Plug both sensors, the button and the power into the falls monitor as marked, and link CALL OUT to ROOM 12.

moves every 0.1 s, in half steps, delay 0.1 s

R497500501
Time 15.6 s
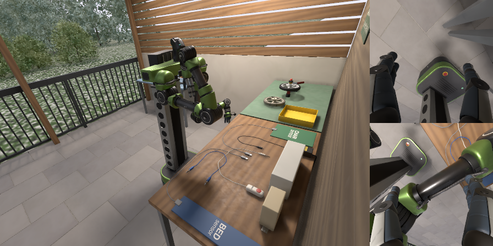C529 R496590511503600499529498404126t500425646i512574647m488574647e524611469 L590738641503600501506501400126t500575645i512426647m488426647e510696622

hold
hold
L499498502
hold
R499498502
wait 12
Rt500501500i500499500m500499500 Lt500499500i500501500m500501500
R494496499500498504500t500509500i500491500m500491500 L500500504500498500500t500491500i500509500m500509500
R491492492501494510500t500512500i500488500m500488500 L500502512503496499500t500488500i500512500m500512500
R485484482504486521500t500511500i500489500m500489500 L502504524504494500500t500489500i500511500m500511500
R479478472505478531500t500510499i500490499m500490499 L504506537507492500500t500489500i500511500m500511500
R477470459508468542500t500511500i500489500m500489500 L504506549509488501500t500489500i500511500m500511500
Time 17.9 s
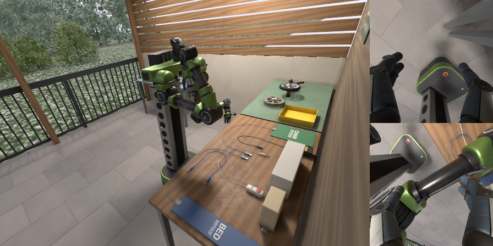C529 R494588509496600500534501406107t500437646i512561647m488561647e525612470 L590739643503600502508502400108t500563646i512438647m488438647e511696622

R477464448509462549500t500511500i500489500m500489500 L505508556512486500500t500489500i500511500m500511500
R483462437510456554500t500512500i500488500m500488500 L504506558512484500500t500489500i500511500m500511500
R490462429509454556500t500511498i500489497m500489497 L502504557512484500500t500489498i500511497m500511497
R497466425509452556500t500511493i500489492m500489492 L499502550510484499500t500489494i500511493m500511493
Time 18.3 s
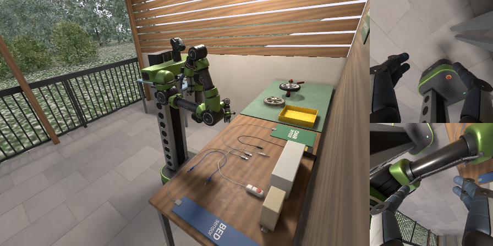C529 R490583501469595502550518416080t500451646i512548647m488548647e529618475 L591740652503600508515508402082t500550646i512451647m488451647e513696622

R506470422507452555500t500512487i500488486m500488486 L497500545508486498500t500488488i500512487m500512487
R515476423507452555500t500512486i500488487m500488487 L497496537506486497500t500488485i500512486m500512486
R522482425507452555500t500511490i500489491m500489491 L496494530505488496500t500489489i500511490m500511490
R531490430506452554500t500511495i500489496m500489496 L496488519502490497500t500489494i500511495m500511495
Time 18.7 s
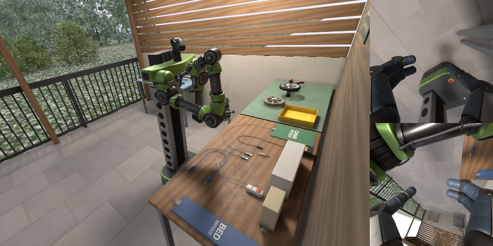C529 R491578488442581494562540433049t500466633i512532633m488532633e532627482 L591740659503599513524512404050t500535633i512467633m488467633e514696622

R537498436504452553500t500503500i500498500m500498500 L496486507500492496500t500496500i500502500m500502500
R536504449501456549500t500508497i500495498m500495498 L496482495497494494500t500493497i500505498m500505498
R530508464500464544500t500504499i500496499m500496499 L496482486495494493500t500497500i500503500m500503500
R520508477500474532500t500508497i500494498m500494498 L496484484t500493497i500505498m500505498
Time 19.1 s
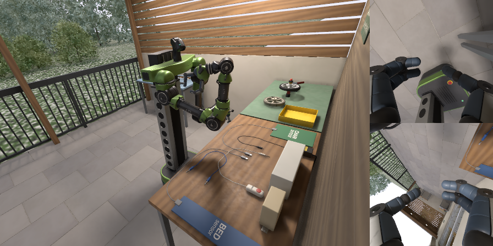C529 R497577477424561478562560450034t500474629i512525631m488525631e534639492 L591738660505599513528511405035t500526629i512474630m488474630e513696621

R511506488499482522500t500513493i500490496m500490496 L497486485496498495500t500486493i500510496m500510496
Rt500503500i500498500m500498500 L497492489t500497499i500502500m500502500
Rt500497502i500502501m500502501 L499496495t500493498i500506499m500506499
Lt500507505i500497503m500497503
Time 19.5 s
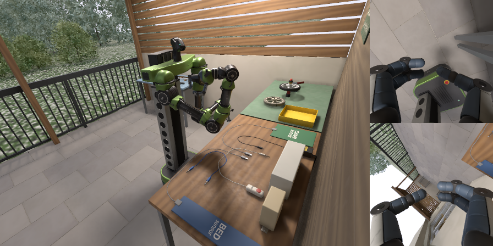C529 R499578475419551470559568456018t500483626i512518629m488518629e533644496 L591736658507599511530508405020t500517626i512481628m488481628e512696620

L500498500
R497500501t500498501i500501501m500501501 Lt500506503
hold
Li500499500m500499500
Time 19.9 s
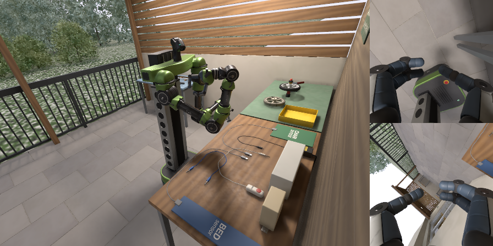C529 R499578475419551470559568456028t500477629i512522631m488522631e533644496 L591736658507599511530508405028t500523630i512478631m488478631e512696620

hold
R495498501 L497498501
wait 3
R497500501
hold
hold
R497498501 L500496500
R497492501e500494500 L500492500e500494500
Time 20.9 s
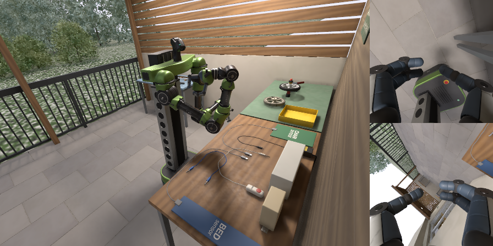C529 R499578475419551470559568456028t500477629i512522631m488522631e533644496 L590736658507599511530508405028t500523630i512478631m488478631e512696620

R497484501e500486500 L499484502e500484500
R497474501e499476502 L497474501e498474499
R497466501e499468502 L497464501e498464499
R497456501e499458502 L498456499e498456499
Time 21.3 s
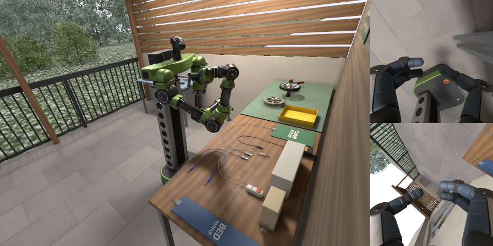C529 R499574475419551470559568456028t500477629i512522631m488522631e533640496 L590732658507599511530508405028t500523630i512478631m488478631e512692620

R497448501e500450500 L500446500e500450500
R497438501e501442498 L500438500e502446501
R497432501e504434498 L499430502e502444501
R497432501e504436498 L497432501e502444501
